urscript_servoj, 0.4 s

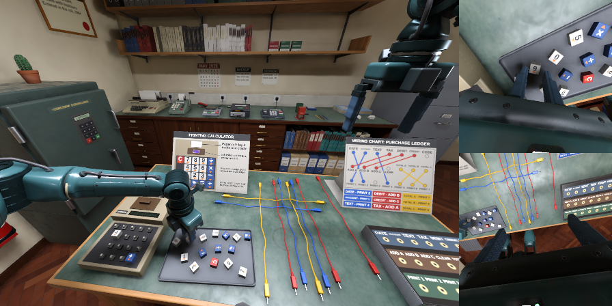R joints 142 43 -121 80 -56 104 -149, 463 -295 1197, 0 0 -100, 0 -100 0, 110. L joints 89 43 -105 114 83 -75 35, 401 158 846, 0 0 -100, -59 -81 0, 27. Torso joints 366. Base. Camera 119 6 1318, 86 6 -51, 7 -100 0
servoj([2.4784, 0.7478, -2.1179, 1.3881, -0.9765, 1.8122, -2.6089]) # right
rq_move(0) # right
servoj([1.5495, 0.7533, -1.8364, 1.9812, 1.4411, -1.3169, 0.6153]) # left
rq_move(192) # left
set_torso([0.366])
set_base([0.000, 0.000, 0.0000])

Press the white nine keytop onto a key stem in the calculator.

servoj([1.5125, 0.7467, -1.8510, 1.9604, 1.4044, -1.2886, 0.6206]) # left
